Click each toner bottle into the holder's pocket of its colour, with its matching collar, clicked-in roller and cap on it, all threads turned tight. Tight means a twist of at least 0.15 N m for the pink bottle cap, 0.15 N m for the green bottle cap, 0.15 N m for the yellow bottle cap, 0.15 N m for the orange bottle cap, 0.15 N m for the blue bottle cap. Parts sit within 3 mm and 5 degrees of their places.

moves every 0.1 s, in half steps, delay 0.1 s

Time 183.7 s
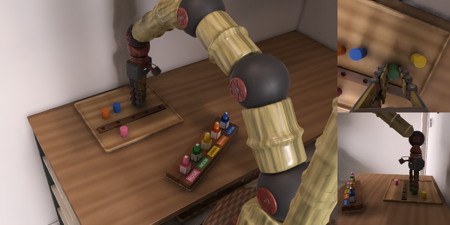C540 R479709514501600500557500582026e524584436

hold
R500496497500500500493
R500496497500500500504
hold
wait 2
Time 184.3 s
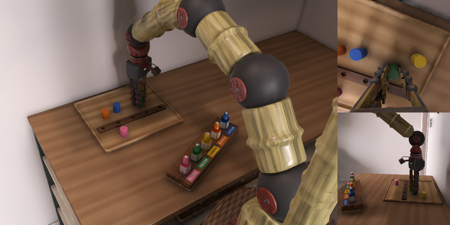C540 R479709514501600500557500582025e524584436

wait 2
R504464493500490500500
R510434485502478501500
R526428459502454501500
R548446428500430500500
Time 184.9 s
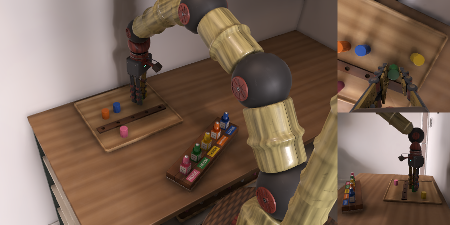C540 R480700512500600500546500589025e527575430

R562458408498418499500
R568458401498418499500
R571462398498418499500
R572462396498416499500
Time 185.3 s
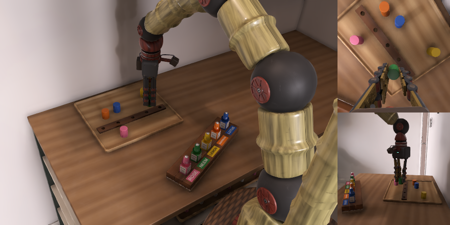C540 R492693495499600500496499600025e534563419

R571462395500416497500
R571460395500416497500
R571460395498416499500
R571462395497418497500
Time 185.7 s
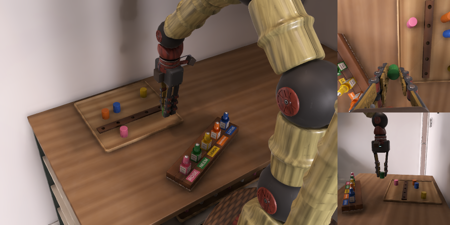C540 R509684470499600501432499573025e548546395

R571466398497418497500
R570472399498416499500
R563482410498416499500
R552494426500420497500
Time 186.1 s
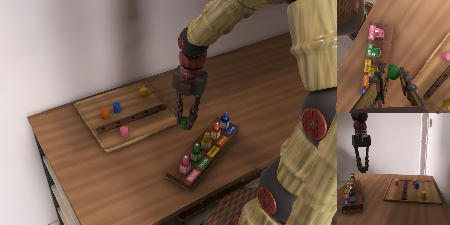C540 R522678451499600501404499528025e557540380

R533510452498436496500
R518520476498458499500
R506514492498478499500
hold
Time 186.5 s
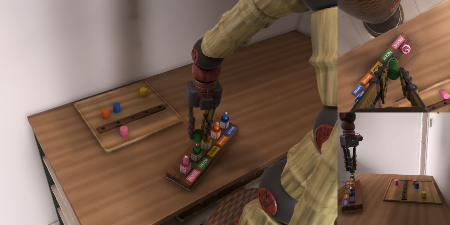C540 R530681439500600500402500479025e561538372

hold
hold
hold
hold
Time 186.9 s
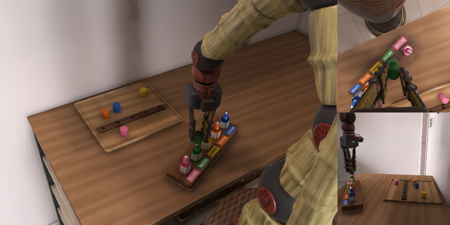C540 R530681439501600500402501478025e561538372

R503498500
R503500500
hold
hold
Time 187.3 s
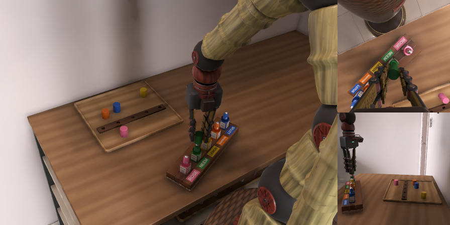C540 R530681439501600500402501478025e561538372

hold
R503498500
R503502500
R501508498
R501510498
R501508498
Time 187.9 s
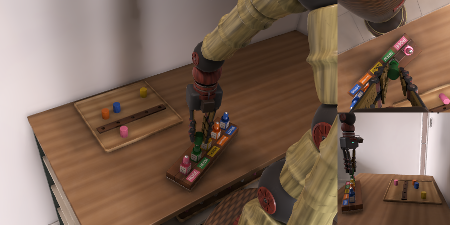C540 R530683439501600500402501478025e560539373

R501508498
R501508498
R501508498
R501508498
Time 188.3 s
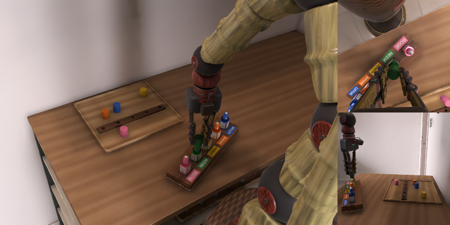C540 R530685439501600500402501478025e560539375

R501510498
R503510500
R503508500
R501506498
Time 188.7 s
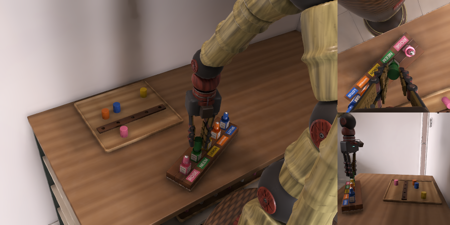C540 R530688440501600500402501478025e559540377

R501504498
hold
hold
R503500500500546500500
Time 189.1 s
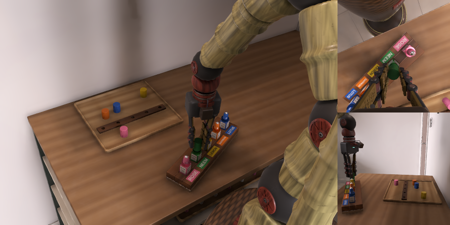C540 R530688440500600500402500478025e559541377

R503500500500592500500
R501500498500610500500
R501500498500612500500
R501500498500614500500
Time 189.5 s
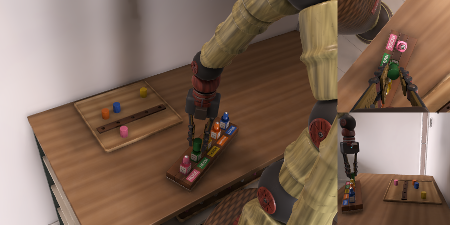C540 R530689440500600500405501531025e559541377

R501500498500614500500
R501500498500614500500
R501500498502612501500
R501500498502612501500
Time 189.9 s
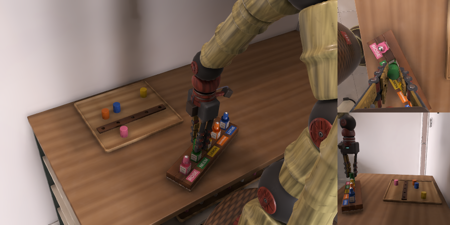C540 R530689440501600500469501595025e559541377

R501500498500614500500
R500500500500614500500
R500500500502612501500
R500500500502612501500
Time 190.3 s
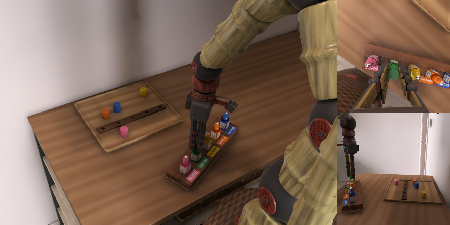C540 R530689439501600500540500592025e558541378

R500500500500614500500
R500500500500614500500
R500500500502612501500
R500500500502612501500
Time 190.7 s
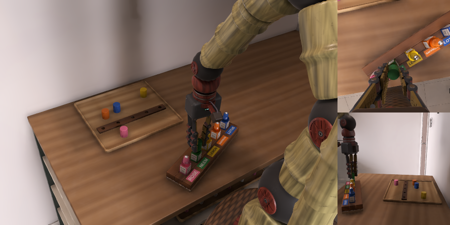C540 R530689439501600499597500523025e558541378

R502500501502614501500
R502500501502614501500
R502500501500612500500
R502500501500612500500
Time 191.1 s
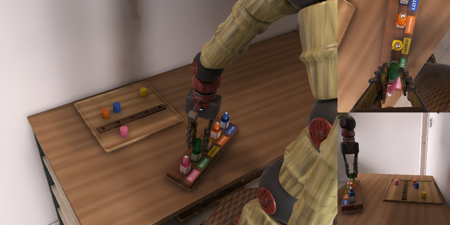C540 R530689439500600499582499443025e558541378

R502500501502614501500
R502500501500614500500
R502500501500612500500
R503500500500612500500
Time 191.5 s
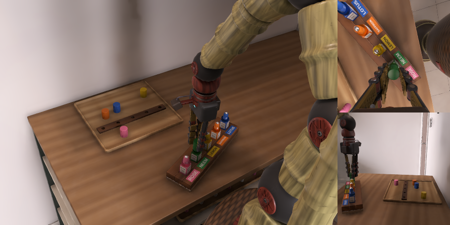C540 R530689439500600499513499401025e558540378

R503500500500614500500
R503500500500614500500
R503500500500604500510
R503500500500566500509
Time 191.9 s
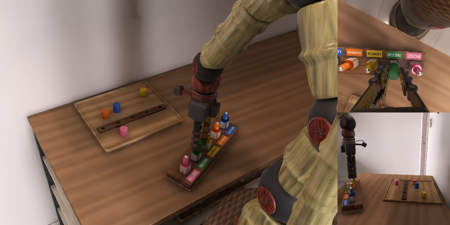C540 R530689439500600500444500417025e558540378

hold
R503498500500504500500
hold
hold
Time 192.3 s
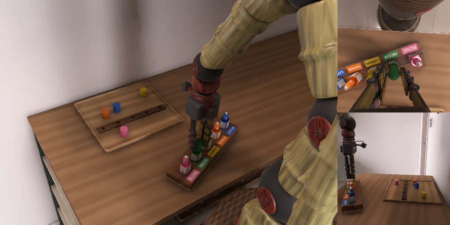C540 R530689440500600500422500437035e558540378

R501498498500494500500
R501498498500454500500
R501498498500412500500
R501496498500392500500
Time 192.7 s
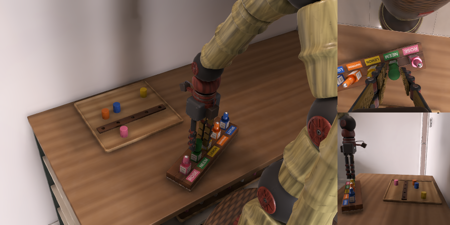C540 R530689440500600499432500427034e558540378

R501496498500388500500
R501498498502388501500
R501498498502388501500
R501498498500388500500
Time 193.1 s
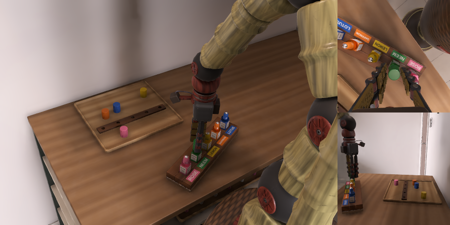C540 R530689440500600500507500400034e558540378

R501496498500388500500
R501498498500388500500
R503498500500388500500
R503498500500388500500
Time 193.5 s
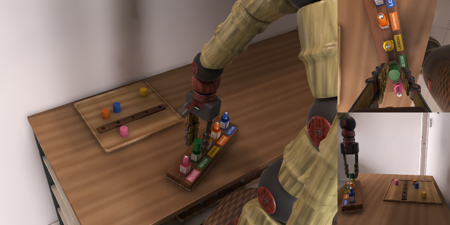C540 R530689439500600500578500438034e558540378

R501496498500388500500
R501496498500388500500
R501496498502388501500
R501498498502388501500
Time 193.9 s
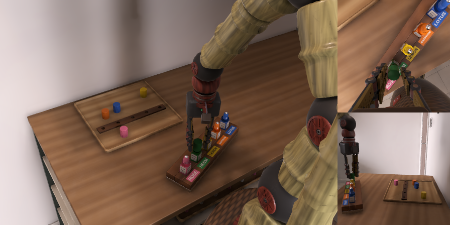C540 R530689440500600499599500517034e558540378

R501498498500388500500
R501498498501388498500
R500498500500388500500
R501498498500388500500
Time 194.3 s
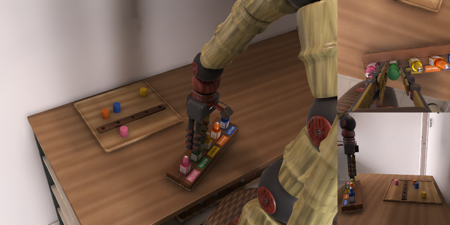C540 R530689439500600500545500589034e558540378

R503496500500388500500
R501496498502388501500
R501496498502388501500
R501498498500388500500
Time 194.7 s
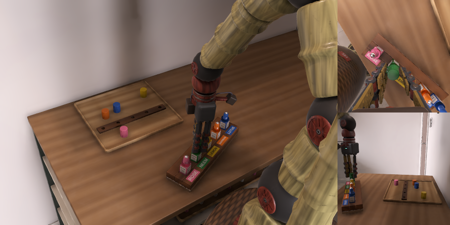C540 R530689440500600500474500596034e558540378

R501498498500388500500
R501498498500388500500
R501496498502388501500
R501496498502388501500
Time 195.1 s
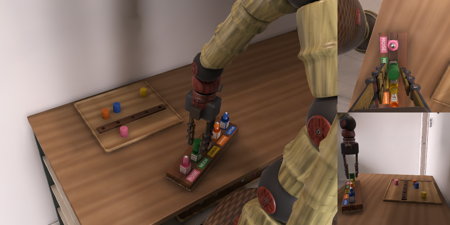C540 R530689439500600499411501545034e558540379

R503498500500396500500
R501498498500434500500
R501498498500476500500
R501496498
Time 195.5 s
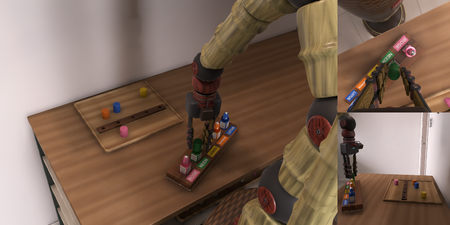C540 R530689440500600499403500476034e558540378

R501496498500500500486
hold
hold
hold
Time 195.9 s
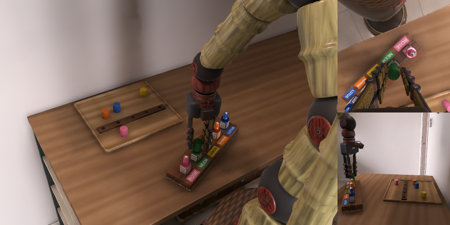C540 R530689439500600499403500476033e558540378

hold
hold
R503498500
R503498500500500500493
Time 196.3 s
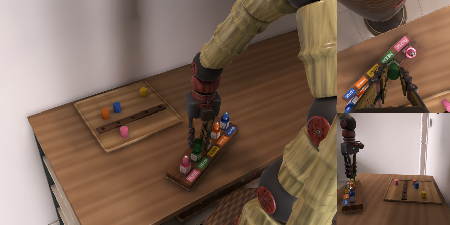C540 R530689439500600499403500476025e558540378

R503498500500500500504
hold
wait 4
R503498500500546500500
R503498500500594500500
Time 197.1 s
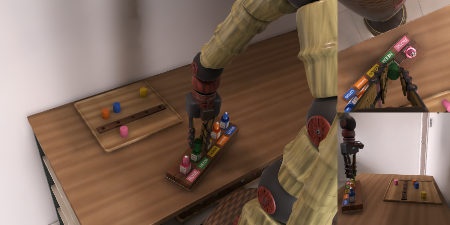C540 R530689439500600499401500488025e558540379

R503498500501612498500
R501498498500612500500
R501498498500612500500
R501498498500612500500
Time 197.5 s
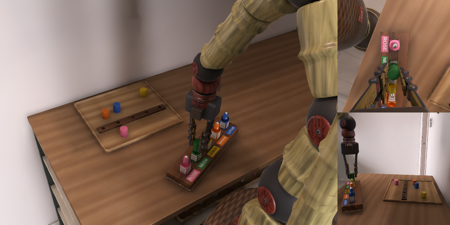C540 R530689440500600500425500566025e558540378

R501498498500612500500e499504502
R501498498500612500500
R501498498500612500500
R501498498500612500500
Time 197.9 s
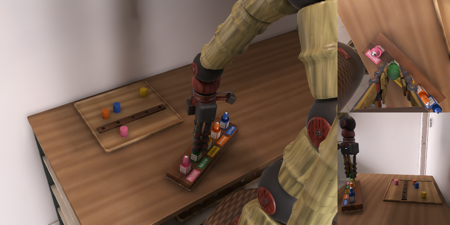C540 R530689439500600500488500599025e558541378

R501498498499612502500
R501498498499612502500
R500498500500612500500
R500498500500612500500
